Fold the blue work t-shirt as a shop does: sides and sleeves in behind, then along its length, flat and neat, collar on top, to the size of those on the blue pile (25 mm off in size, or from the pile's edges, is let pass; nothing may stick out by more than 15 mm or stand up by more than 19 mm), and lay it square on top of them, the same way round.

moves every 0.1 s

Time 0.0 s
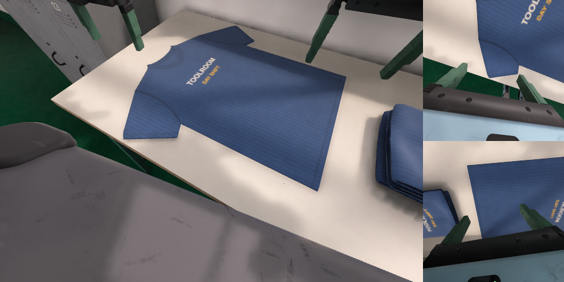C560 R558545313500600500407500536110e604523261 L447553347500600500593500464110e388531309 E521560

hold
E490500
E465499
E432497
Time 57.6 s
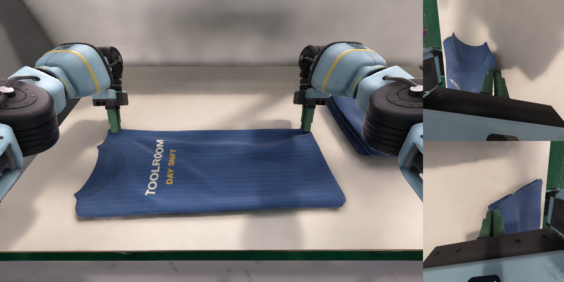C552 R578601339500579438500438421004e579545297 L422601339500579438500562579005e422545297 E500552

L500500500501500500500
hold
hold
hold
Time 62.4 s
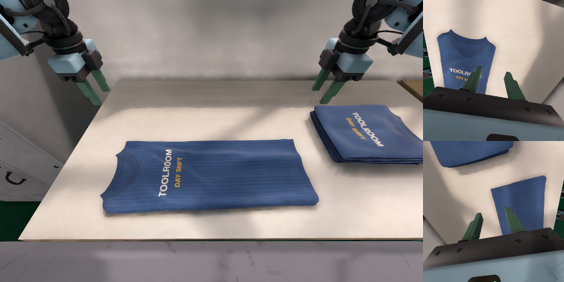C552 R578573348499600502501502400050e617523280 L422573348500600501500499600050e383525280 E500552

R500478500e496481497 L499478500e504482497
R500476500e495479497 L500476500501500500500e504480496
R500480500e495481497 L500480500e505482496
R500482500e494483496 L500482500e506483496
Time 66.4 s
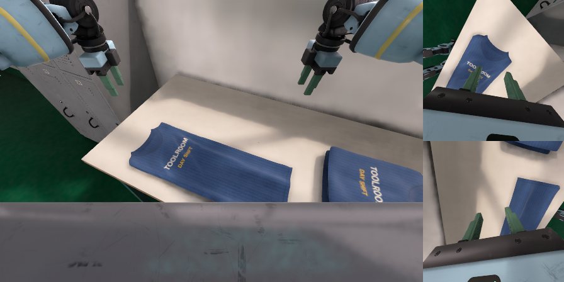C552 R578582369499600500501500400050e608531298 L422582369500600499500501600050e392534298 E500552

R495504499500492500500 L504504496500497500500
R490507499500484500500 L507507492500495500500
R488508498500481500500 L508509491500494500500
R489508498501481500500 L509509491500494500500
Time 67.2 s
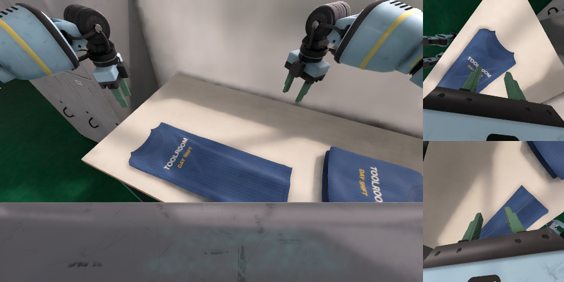C552 R569588368500600500550500414050e606535299 L429588362500600500485500599050e389537296 E500552

R489508498500480500500 L509508491500494500500
R489509499500481500500 L509509491500494500500
R489509499500481500500 L509509492500495500500
R488509498500481500500 L509509492500495500500
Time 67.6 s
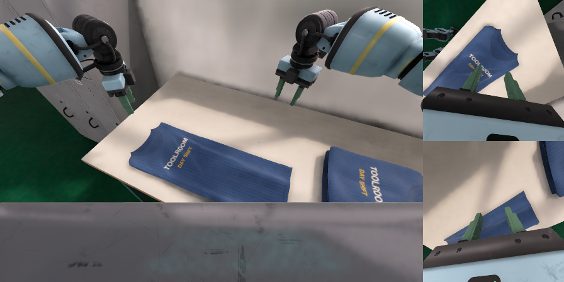C552 R565592367500600500571500429050e604537301 L433592359500600500478500597050e388539295 E500552

R488508498500481500500 L509508491500495500500
R489508498500481500500 L509508491500495500500
R489509498500481500500 L509509491500494500500
R489509498501481500500 L509509491500494500500
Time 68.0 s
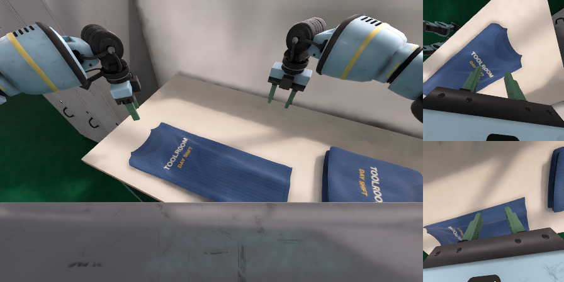C552 R559596366500600499590500456050e602539302 L437596354500600500469500595050e387540295 E500552

R489509499501480500500 L509509491500495500500
R488508499500480500500 L509508491500495500500
R488509498500481500500 L509509491499494500500
R489509498500481500500 L509509491500494500500
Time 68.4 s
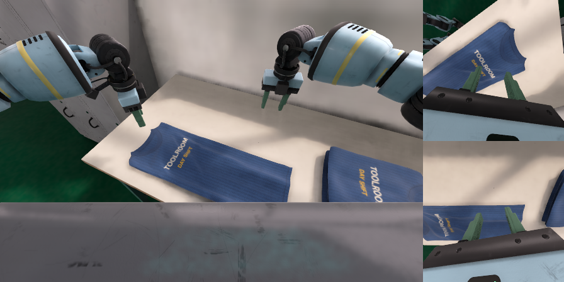C552 R554600365500600500599500484050e600541303 L441600350500600500461500592050e387542294 E500552

R489509498500481500500 L509509491500495500500
R489508498500481500500 L509508491500495500500
R488508498500481500500 L509508491500495500500
R488509499500481500500 L509508492500495500500
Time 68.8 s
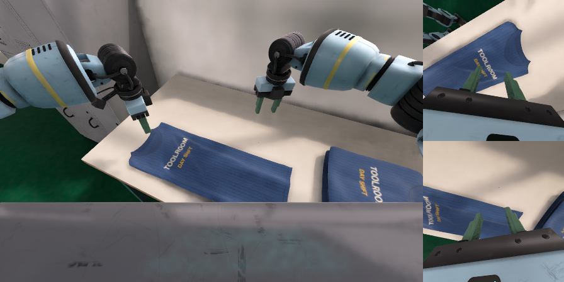C552 R549604365500600500599500513050e598543304 L445604346499600500454500589050e387544295 E500552

R489509499500481500500 L509509492500494499500
R489509498500481500500 L510509491500494499500
R489508498500481500500e493500503 L509509491500495500500
R489508498500481500500 L509508491500495500500
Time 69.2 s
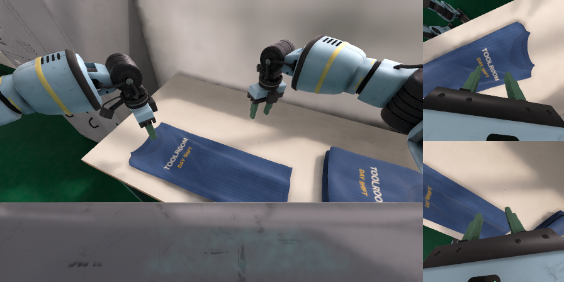C552 R545607364500600500591500541050e595544305 L449607343500600500447500585050e387545295 E500552

R489508499500481500500 L509508491500495500500
R488510498500480500500 L509509491499495500500
R488509498501480500500 L509509491499494500500
R489509498501481500500 L509509491500494500500
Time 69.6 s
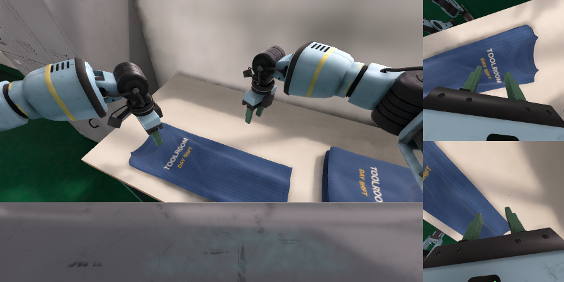C552 R540611363500600500575500566050e592546306 L453611339500600500440500580050e388547295 E500552

R489509498500481500500 L509509491500495500500
R489508498500481500500 L509509491500495500500
R488508499500481500500 L509508492500495500500
R488509498500481500503 L510508491500494500500
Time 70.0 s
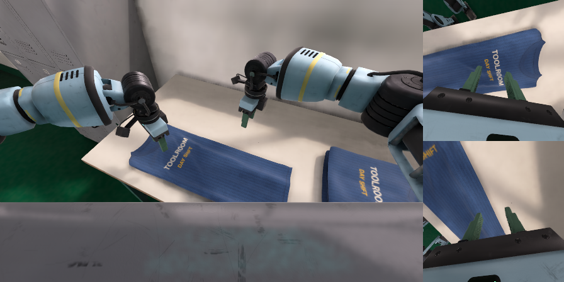C552 R535615362500600500553500585052e588548307 L457615335500600500433500575050e390549296 E500552

R489509498500481500500 L510509491500494500500
R489509499500481500500 L509509491500495500500
R489509499500481500500 L509508492500495500500
R489509498500481500500 L509509491500495500500e505501503
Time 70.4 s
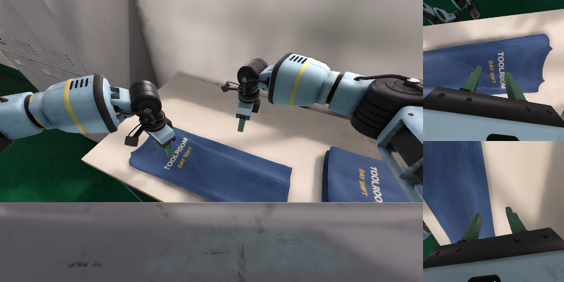C552 R530619362500600500527500596053e585550308 L461619331500600500427500569050e391552297 E500552

R488509498500480500500 L509509491500495500500
R488509498500480500500 L509508491500494500500
R490509499500481500500 L510510491500494500500
R490510500500481500500 L512511491500495500500
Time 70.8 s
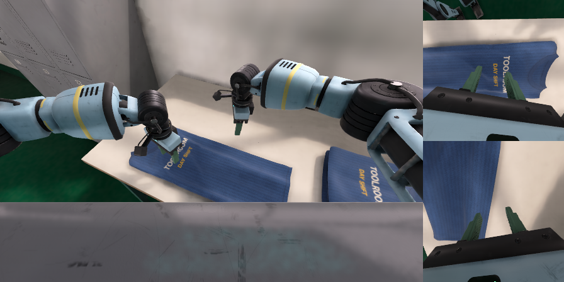C552 R525622361500600500501500600053e581552309 L465622328500600500423500563050e394553298 E500552

R490511500500481500500 L513511491500495500500
R490511500500481500500 L513511491500495500500
R490510500500481500500 L513510491500495500500
R490510500501482500500 L513510492500495500500
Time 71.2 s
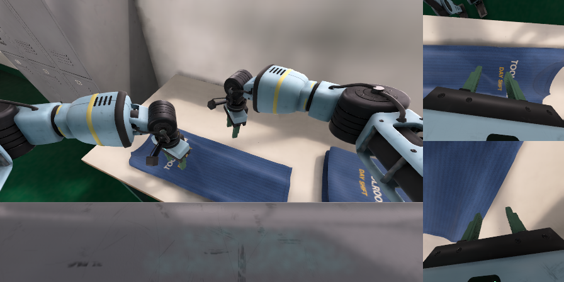C552 R521628361500600500469500595053e576555310 L471627323500600500418500557050e398556300 E500552

R490510500501482500500 L513510491500494500500
R490511500500481500500 L513511491500494500500
R490511500500481500500 L513511491500495500500
R490511500500481500500 L513511491500495500500
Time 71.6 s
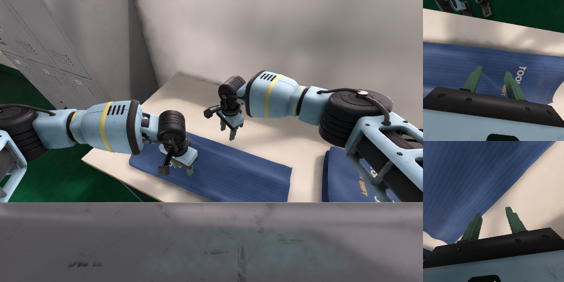C552 R516632361500600500443500582053e572558310 L477632319500600500413500549050e402560301 E500552

R490510500500481500500 L513510492500495500500
R490511499500481500500 L513510491500494500500
R490511499500481500500 L513511491500494500500
R490511500500482500500 L512511492500495500500
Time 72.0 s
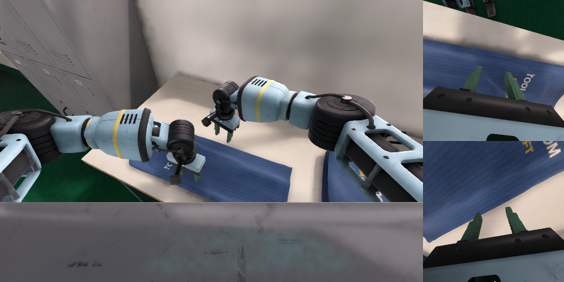C552 R512637361500600500422500563053e566560310 L482637315500600500409500542050e407564303 E500552

R492511500500485500500 L510512493
R495513500500489500500 L507513495
R497513500500491500500 L506513497
R497513500501492500500 L505513497
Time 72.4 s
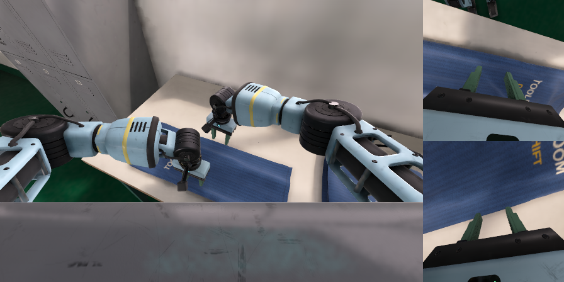C552 R510642361500600500413500550053e562563309 L485642313500600500409500541050e410568303 E500552

R497513500501492500500 L505514497
R496513500500492500500 L505513497
R498508501500495500500 L503508498
hold
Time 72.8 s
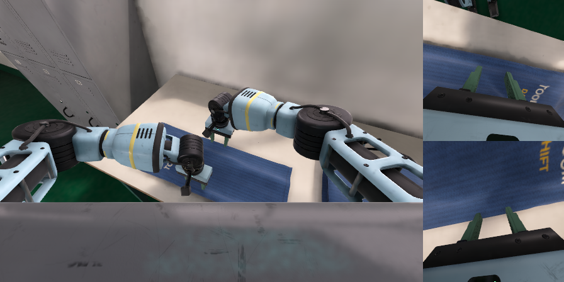C552 R509647361500600500409500540053e559566308 L487647312500600500409500541050e413571302 E500552

R500500500
hold
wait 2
R500506499 L500506500
R499512498 L500512501
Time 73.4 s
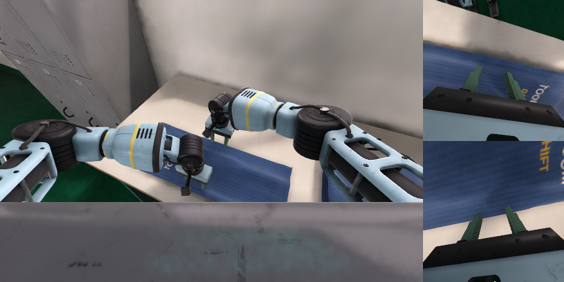C552 R509648361500600500409500541053e559567308 L487647312500600500409500541050e413572302 E500552

R498515497 L500515500500499500500
R498512498 L500513501
R500509499 L500510500
R500506500 L500506500
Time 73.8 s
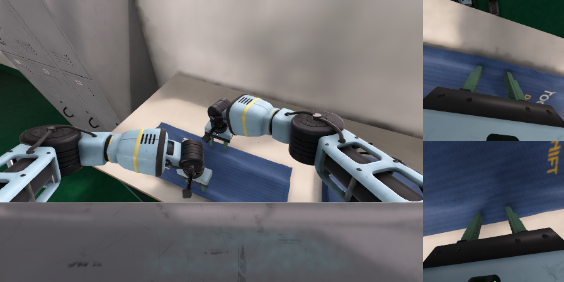C552 R508653360500600500409500541053e557570307 L487653313500600500408500540050e414574301 E500552

R500504500 L500504500
R500504500 L500504500
R500504500 L500504500
R500504500499500499497 L500504500
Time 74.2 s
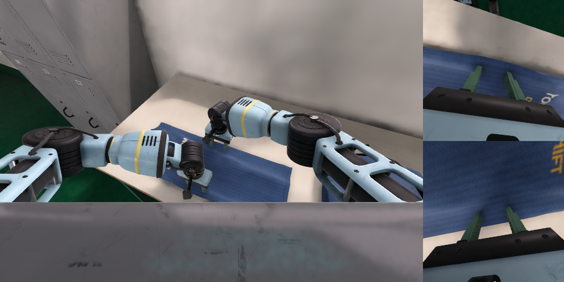C552 R508655360500600500409500541053e556571306 L487655313500600500408500540050e414575301 E500552

R500503500499500499509
R499501500500500500500 L500501500
hold
hold
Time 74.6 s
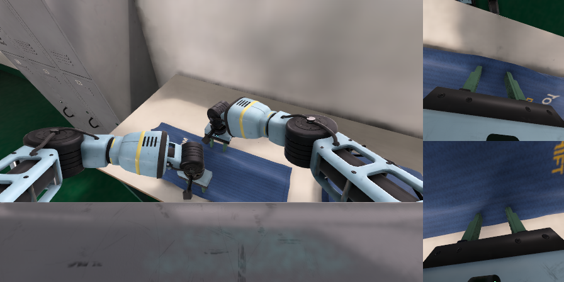C552 R508655360500600500409500541052e555571306 L487655313500600500408500540050e414576301 E500552

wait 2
R501501500 L500501500
R501502500 L500502500
R500503500 L500503500
R500503500 L500504500
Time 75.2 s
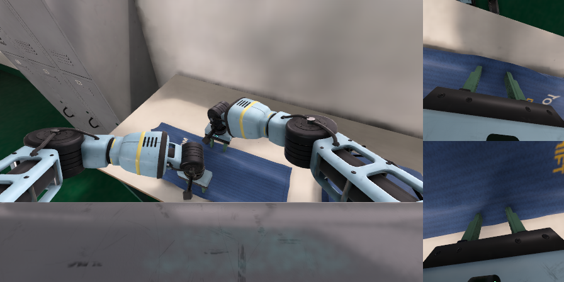C552 R508656360500600500409500541052e555572306 L487656313500600500408500540050e414576301 E500552

R500503500
hold
R500503500
hold
R500503500500500500492 L500504500500500500493
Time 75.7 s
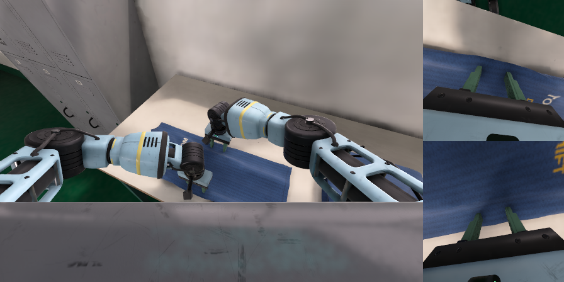C552 R508656360500600500409500541052e554572306 L487656313500600500408500540050e414576301 E500552

L500503500
hold
hold
R501503500500500500495 L499503500500500500495
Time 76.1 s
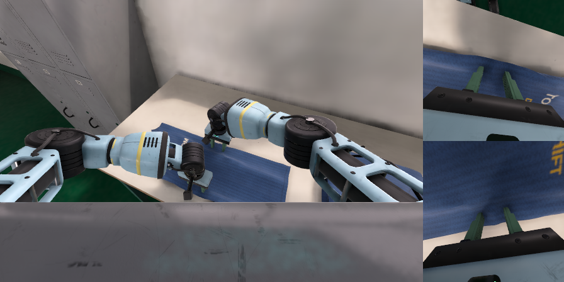C552 R508656360500600500409500541039e554572306 L487656313500600500408500540039e414576301 E500552

hold
R501502500
hold
R501503500500500500493 L499503501499500500493
hold
